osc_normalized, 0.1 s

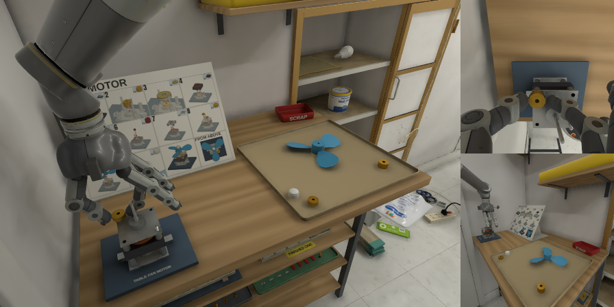R 572 521 113, 0 0 -100, -5 -100 0, 25, tips 0 -25 175, 30 107 171, 0 23 178, -30 107 170. Base. Camera 117 463 488, 78 -32 -55, -41 -91 -5

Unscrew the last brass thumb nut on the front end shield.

[0.000, 0.000, 0.000, 0.000, 0.000, 0.000, 0.64, 0.000, 0.000, 0.000, 0.000, 0.010, -0.008, 0.000, 0.000, 0.000, 0.000, 0.012, -0.009, 0.000, 0.000, 0.000]
